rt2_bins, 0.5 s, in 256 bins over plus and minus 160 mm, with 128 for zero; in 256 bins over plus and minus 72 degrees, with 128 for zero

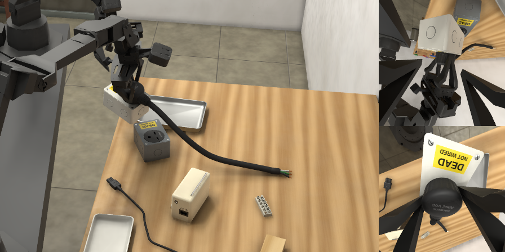R 384 -30 170, 16 14 -98, 24 96 17, 54. L 356 47 204, 20 -86 -46, 98 19 7, 66. Camera 379 -1346 1035, 9 80 -59, 100 -9 4

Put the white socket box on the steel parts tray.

0 128 128 128 128 128 128 85 147 110 124 123 139 119 1
